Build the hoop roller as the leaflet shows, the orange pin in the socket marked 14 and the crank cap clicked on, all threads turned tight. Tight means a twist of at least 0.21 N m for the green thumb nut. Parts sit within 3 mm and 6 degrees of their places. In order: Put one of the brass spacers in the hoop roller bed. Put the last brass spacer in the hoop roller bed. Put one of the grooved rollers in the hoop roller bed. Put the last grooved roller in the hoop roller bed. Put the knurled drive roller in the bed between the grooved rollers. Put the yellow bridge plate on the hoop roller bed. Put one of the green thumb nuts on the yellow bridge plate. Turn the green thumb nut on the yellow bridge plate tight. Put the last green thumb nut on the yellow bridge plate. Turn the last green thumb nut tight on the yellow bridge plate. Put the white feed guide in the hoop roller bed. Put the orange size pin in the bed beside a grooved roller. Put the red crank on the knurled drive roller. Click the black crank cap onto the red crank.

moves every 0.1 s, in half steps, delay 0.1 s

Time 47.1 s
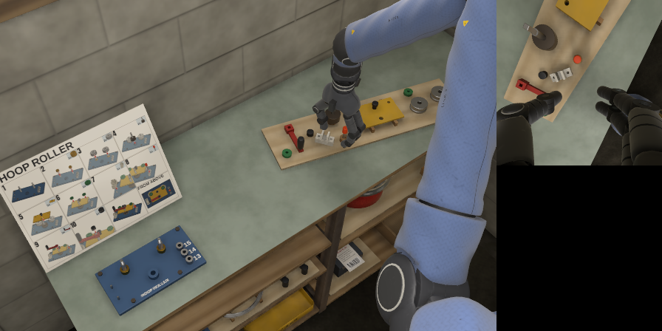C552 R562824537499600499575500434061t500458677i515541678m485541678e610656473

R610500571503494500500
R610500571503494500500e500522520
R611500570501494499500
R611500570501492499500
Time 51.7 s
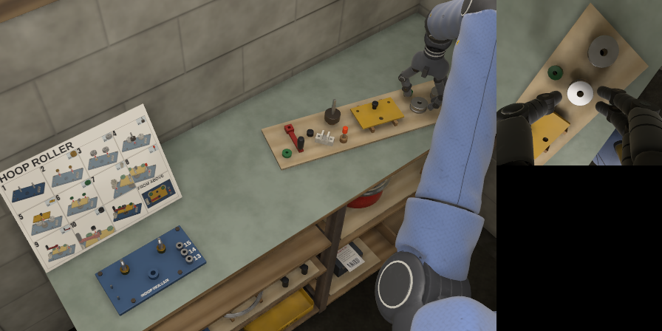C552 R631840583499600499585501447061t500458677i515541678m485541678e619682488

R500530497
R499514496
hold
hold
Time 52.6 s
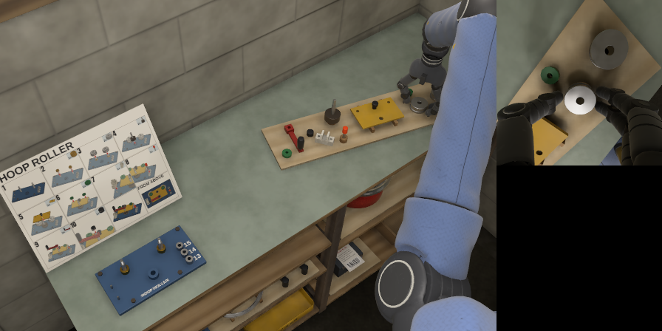C552 R632846583499600499585500447055t500461677i515538678m485540678e619687490

Rt500505500i500495500m500495500
Rt500505500i500495500m500495500
Rt500500499i500501500m500495500
Rm500495500
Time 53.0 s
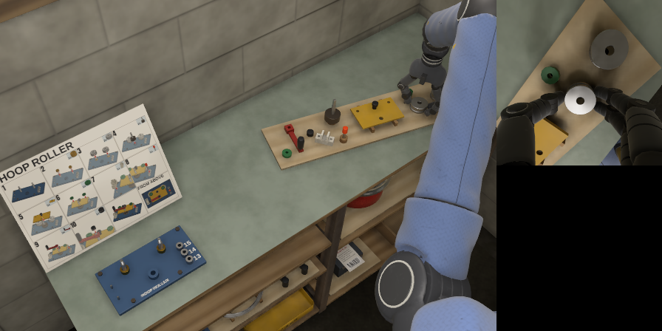C552 R631846583499600499585500447049t500464677i515535678m485537678e619687490

Rm500495500
Rm500495500
Rt500499501m500494500
hold
hold
Rm500494500
hold
Rm500493499
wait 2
Rt500504499i500498500m500496499
Rt500509498i500494499m500492498
Rt500514497i500490498m500488497
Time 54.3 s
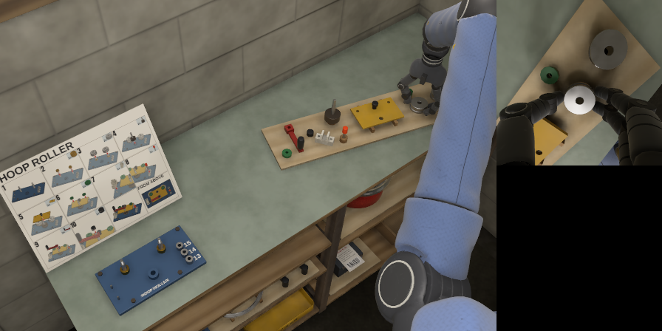C552 R632846583499600499585500447049t500462677i515535678m485533679e619687490

Rt500513497m500487497
R497488497501500501500i500490498m500487497
R497470497t500512497m500486497
R492436494m500487497
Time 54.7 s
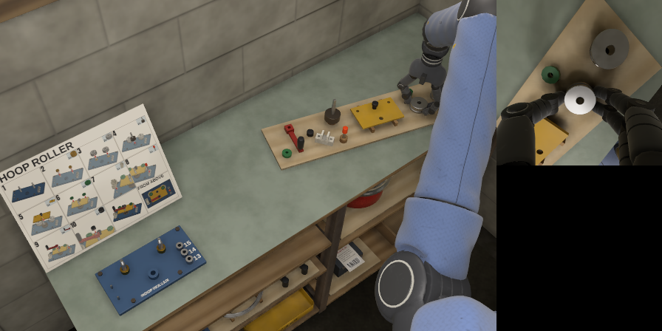C552 R631846583499600499585500447045t500465676i515533678m485532678e619687490

R479400484
R458386469500502500500
R428402450500504500500
R406438439e480444469
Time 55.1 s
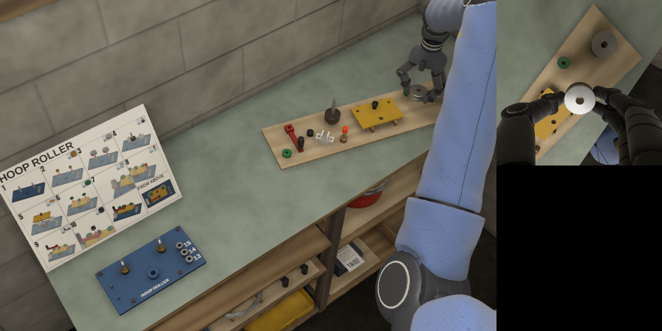C552 R625827579499600500584501446045t500465677i515533678m485532678e617673483

R394468433499504501500
R390486429499506501500
R390494426
R387496423497504500500
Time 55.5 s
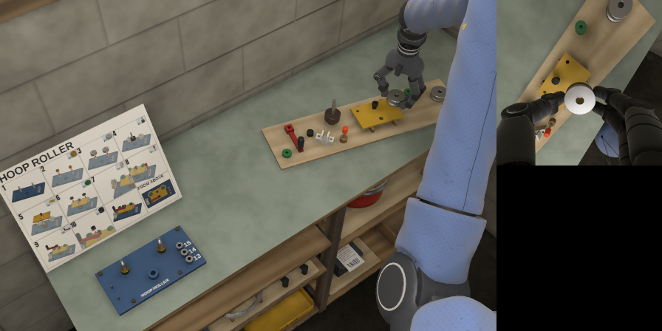C552 R604821565499600500582501443045t500465677i515533678m485532678e613660475

R389494425499506501500
R387496426499506501500
R387494426499504501500e483494500
R390496426499504501500
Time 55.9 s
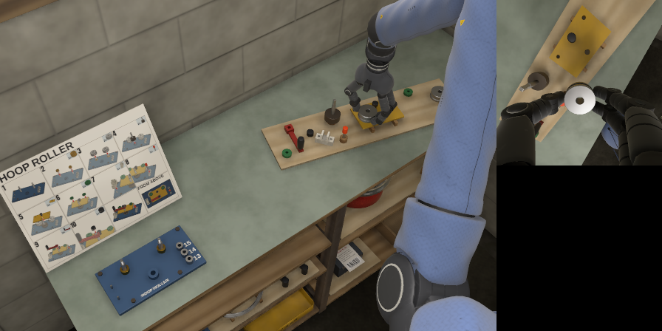C552 R581821550499600500580501440045t500465677i515533678m485532678e609654471

R391496427499506501500
R390496426
R387496426499504501500
R390496426499504501500
